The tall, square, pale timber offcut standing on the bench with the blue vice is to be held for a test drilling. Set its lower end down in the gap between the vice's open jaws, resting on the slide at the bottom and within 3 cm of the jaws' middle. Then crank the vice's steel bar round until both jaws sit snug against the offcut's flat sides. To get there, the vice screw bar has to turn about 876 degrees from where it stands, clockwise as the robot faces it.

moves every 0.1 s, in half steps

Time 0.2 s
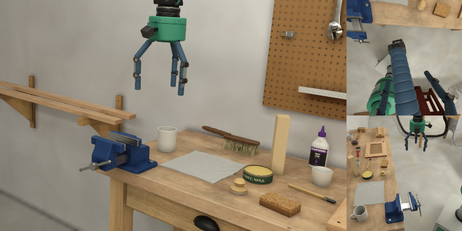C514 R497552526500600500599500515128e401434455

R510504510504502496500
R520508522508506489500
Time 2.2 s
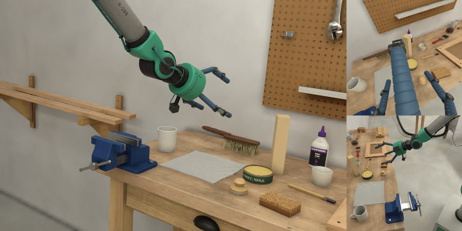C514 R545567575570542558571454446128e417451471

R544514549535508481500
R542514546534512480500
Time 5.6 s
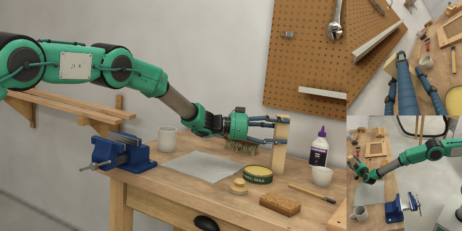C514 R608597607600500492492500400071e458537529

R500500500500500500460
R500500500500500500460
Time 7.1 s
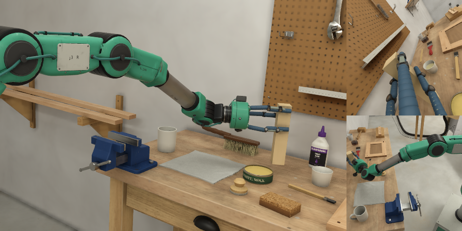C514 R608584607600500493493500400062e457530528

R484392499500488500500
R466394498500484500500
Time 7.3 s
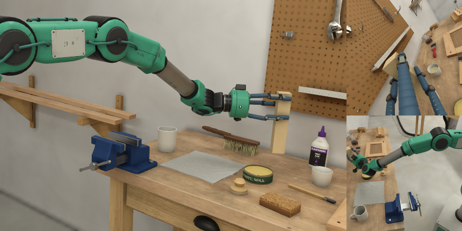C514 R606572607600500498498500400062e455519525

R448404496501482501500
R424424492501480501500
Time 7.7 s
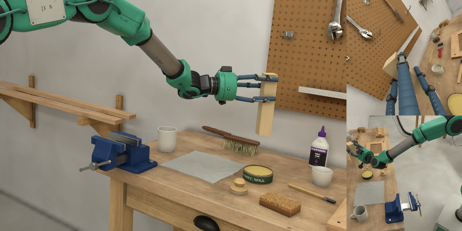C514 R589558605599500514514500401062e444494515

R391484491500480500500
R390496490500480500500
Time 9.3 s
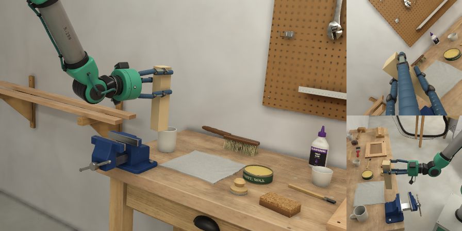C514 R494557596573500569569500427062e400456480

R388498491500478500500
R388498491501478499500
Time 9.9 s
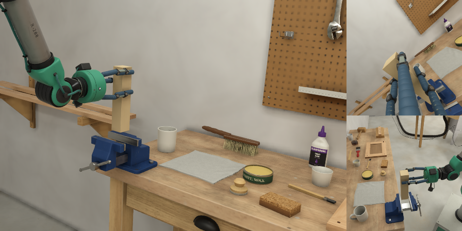C514 R462559593559501581581500441062e389452470

R472524500
R492516503
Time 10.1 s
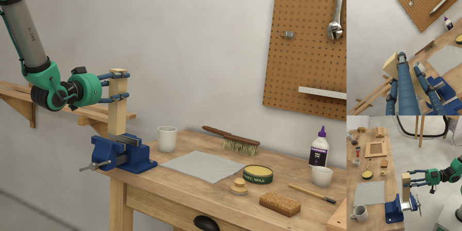C514 R460562593559500581581500441062e388453471

hold
hold
hold
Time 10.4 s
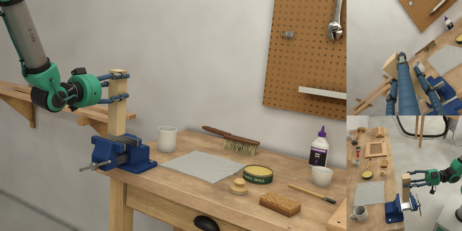C514 R460562593559500581581500441062e388453472

R499510499
R499524499
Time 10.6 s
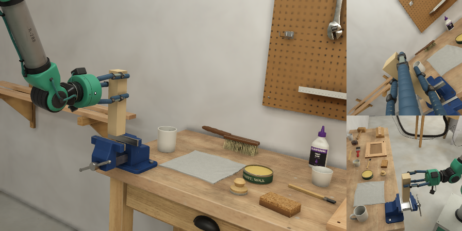C514 R460563593559500581581500441062e389454472

R499540501
R499550501
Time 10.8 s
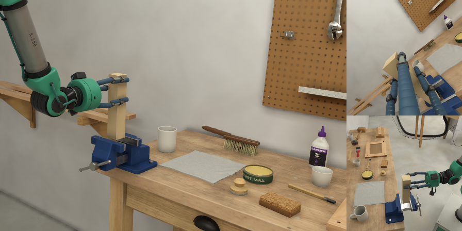C514 R460567593559500581581500441062e390456475

R500556500
R501556499
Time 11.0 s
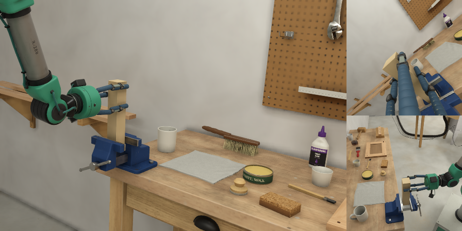C514 R460573593559500581581500441062e392459479

R500544500
R500532500
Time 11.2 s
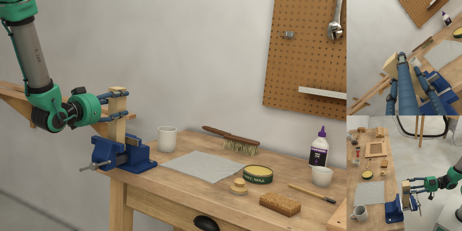C514 R460578593559500581581500441062e394463483

R499520499
R500514500
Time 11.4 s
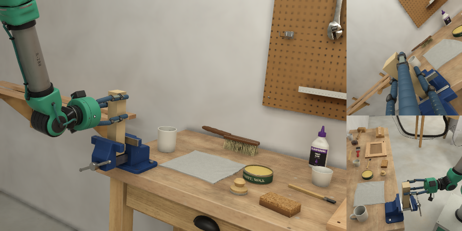C514 R460581593559500581581500441062e394464485

R500506500
hold
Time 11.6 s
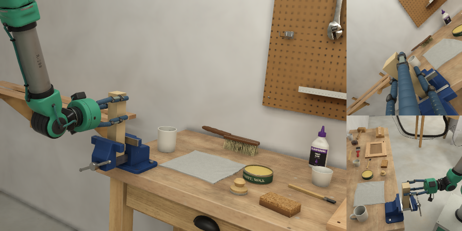C514 R460581593559500581581500441062e395465485

hold
R499502499500500500530
hold
R500502500
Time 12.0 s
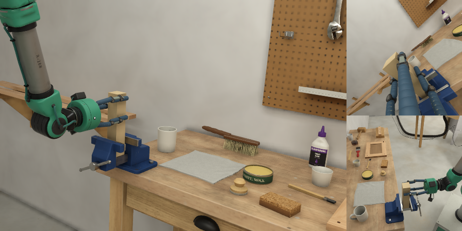C514 R460581593559500581581500441062e395465486

hold
hold
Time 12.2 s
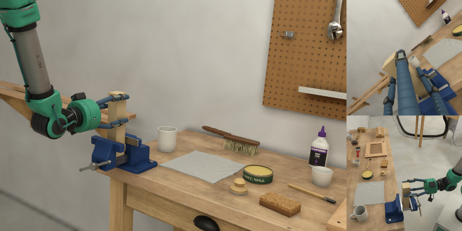C514 R460582593559500581581500441090e395465486

hold
R499498499
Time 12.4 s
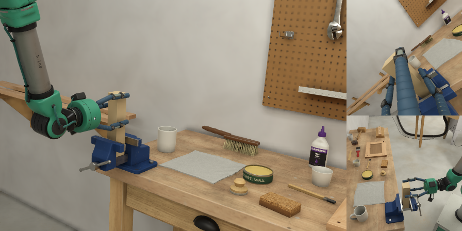C514 R460582593559500581581500441092e395465486

R494498492
R486498480
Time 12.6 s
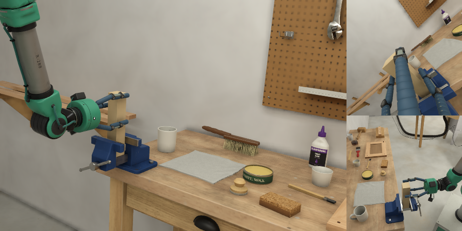C514 R459581592559500581581500441092e394465485

R471500461499500501500
R458502442494500503460
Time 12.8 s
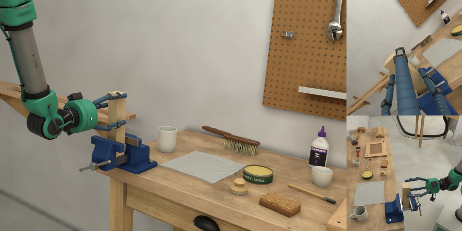C514 R457582589559501581581500441092e393463483

R450502428486500509460
R445510421479500516460
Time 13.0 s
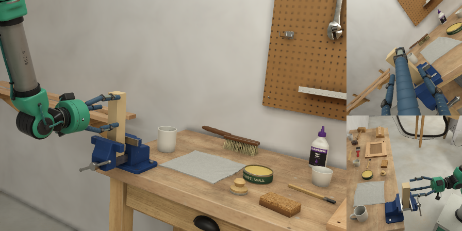C514 R452582581559506581581500441092e389459477

R447526420476500519500
R455548423473500519460
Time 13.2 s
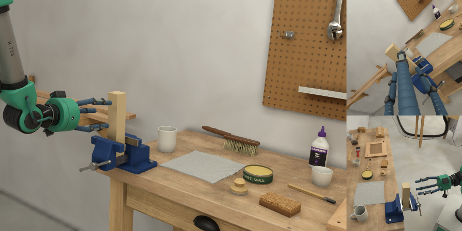C514 R446584573558516580581500441059e385454469

R471572438472500520460
R487588453472500520460
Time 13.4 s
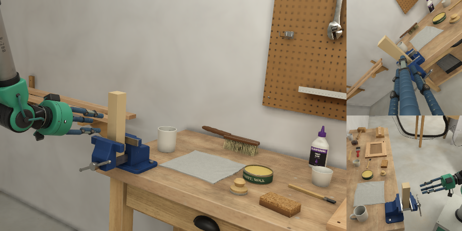C514 R442591566556528578581500441031e383451465

R504596476478500517469
R517590494483500511500
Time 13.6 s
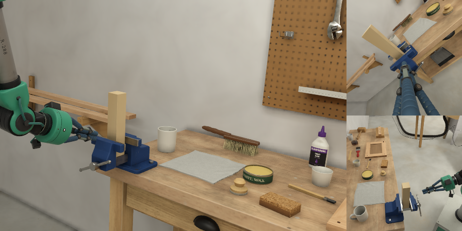C514 R442601563554538575581500441002e386453468

R524568515
R526544528
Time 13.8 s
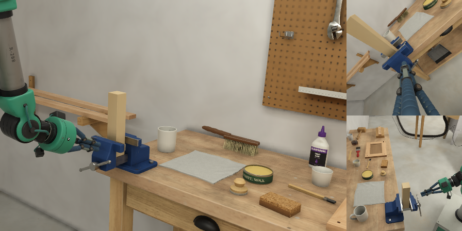C514 R445609564553541574581500442002e389457474

R523524528499500501500
R517512522
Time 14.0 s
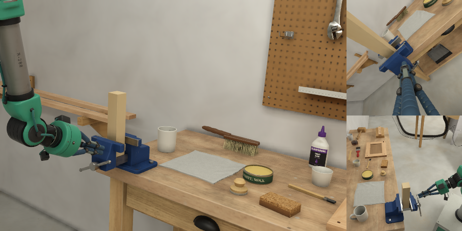C514 R448612567553542574581500441002e392459478

R509504511
hold
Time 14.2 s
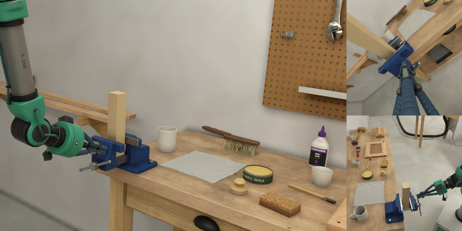C514 R449613569553542573581500441002e393460479

hold
R499500501
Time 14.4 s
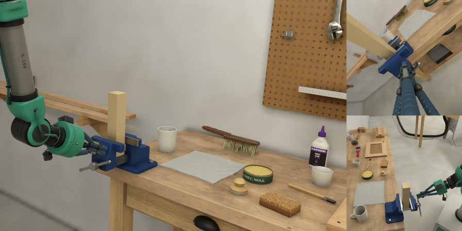C514 R449613568553542574581500442002e393460479

R501502499
R515512490
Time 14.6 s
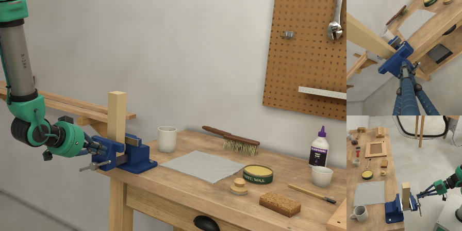C514 R449613569553542573581500441002e393460480

R529528478
R539556474
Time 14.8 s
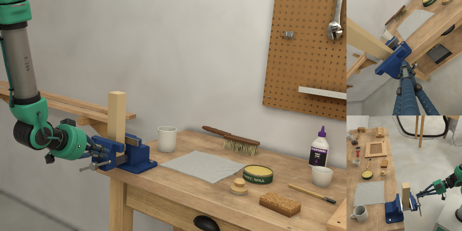C514 R452616567553542574581500442002e396462480

R538580476
R521600484
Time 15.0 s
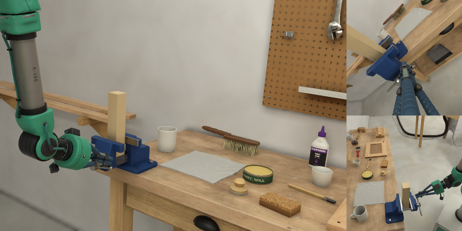C514 R455623565552541575582501443002e402468484

R499602499
R470598516
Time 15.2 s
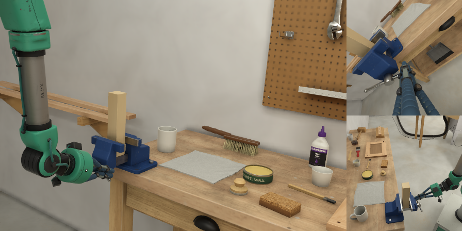C514 R455633565552540575582501443002e406477491

R451586530
R428566545
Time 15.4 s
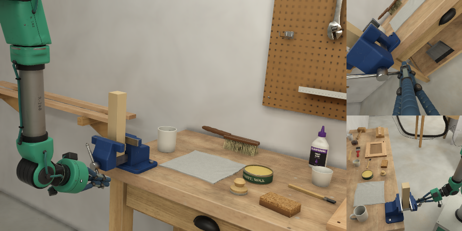C514 R451641568554539575581501441002e404486499

R416540557
R416498560
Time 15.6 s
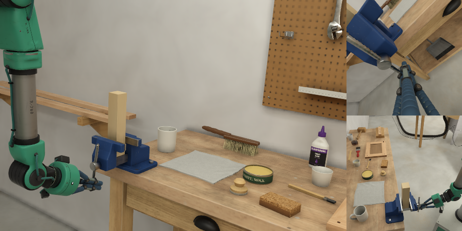C514 R443646573554542573580500441002e398488506

R421466560
R438434546
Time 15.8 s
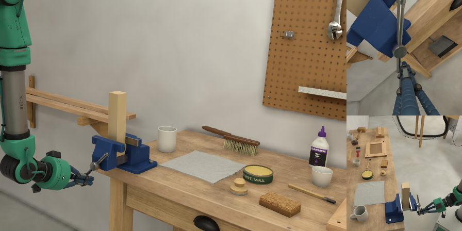C514 R435643579554542573581500441002e390486507

R455414537
R479398521
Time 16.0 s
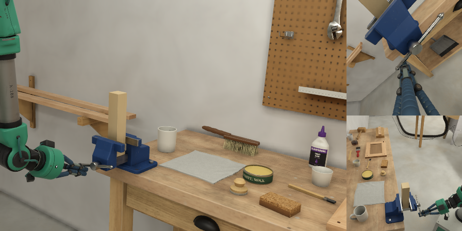C514 R430635583553542573581500441002e385479504

R507394501
R534400483
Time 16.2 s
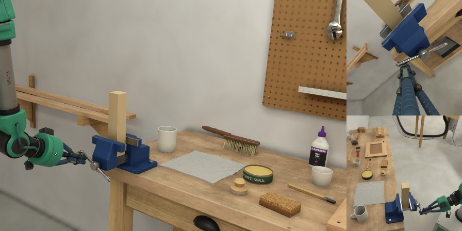C514 R430625583553542574581500442002e384470496

R555414467
R573438454
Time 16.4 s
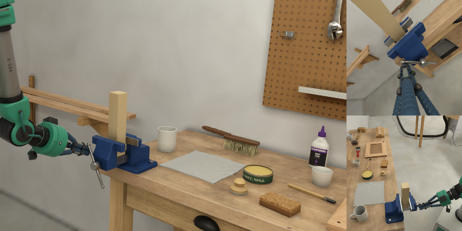C514 R435616580552543574581500442002e385463487

R584464445
R587500442
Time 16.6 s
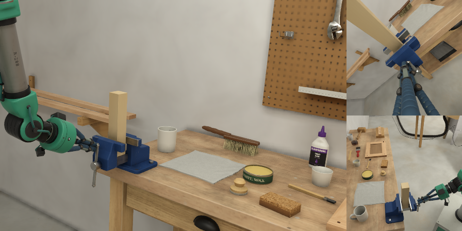C514 R443612574552543574582500442002e389460481

R580530444
R565564454500502500500
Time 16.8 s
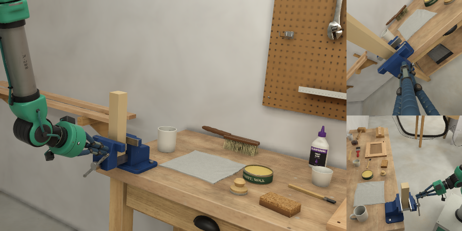C514 R451615569553542573581500441002e395462480

R546586467
R518600484
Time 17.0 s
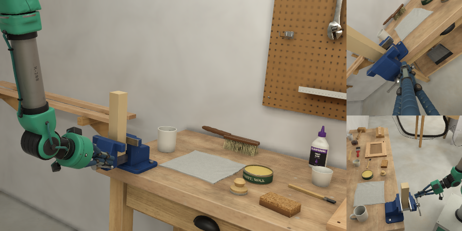C514 R456622566552541575582502443002e402468484

R497606497
R470598516
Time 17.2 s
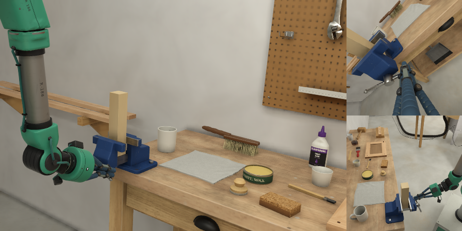C514 R457633566553541574581500441002e405477491

R448586530
R428566547
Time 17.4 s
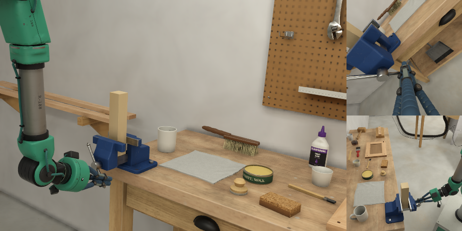C514 R452641569554540574580501441002e404485499

R417542556
R417498562
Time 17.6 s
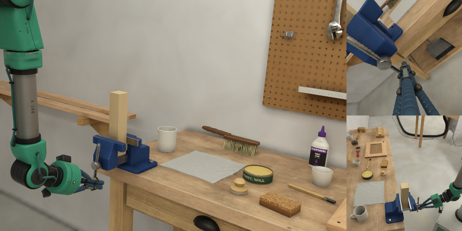C514 R444646575554542573580500441002e398488505

R420468559
R434436550
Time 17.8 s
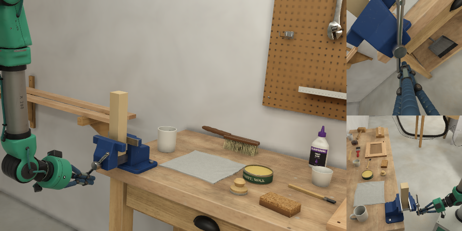C514 R436643581554542573581500441002e390486506

R457416536
R480398520
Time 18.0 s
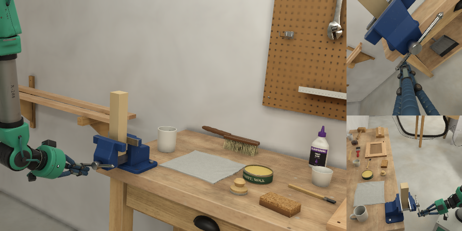C514 R431635584554542573581500441002e385479503

R507394501
R531400486
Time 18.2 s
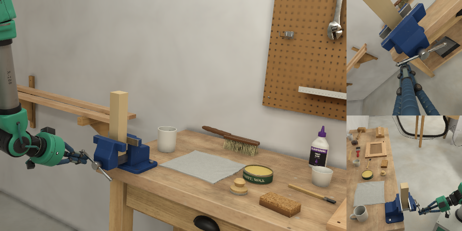C514 R431625584553543573581500441002e384470495

R553412468
R573436454
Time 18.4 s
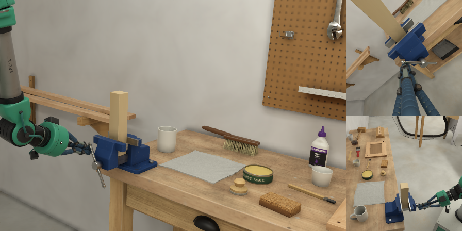C514 R436616581553542574581500442002e385464487

R584462445
R587494442
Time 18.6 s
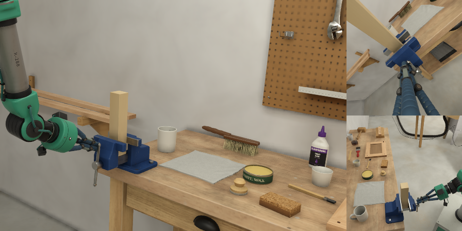C514 R444612576552543574582501442002e389460481

R583528444
R569562453
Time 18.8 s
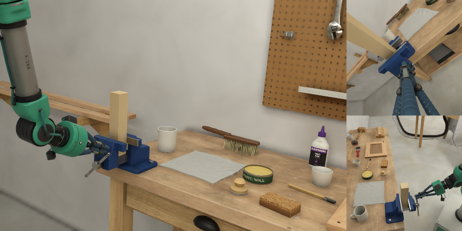C514 R452615570553543574581500442002e395462480

R545582468
R521590481
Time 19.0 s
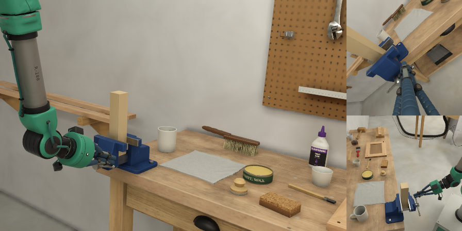C514 R457622567552541574582501442002e401469483

R503582491
R490560499
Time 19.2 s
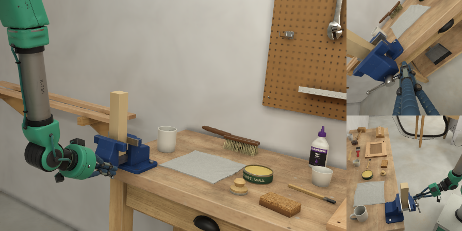C514 R458631567553542574581500441002e404475489

R490542499
R493520501
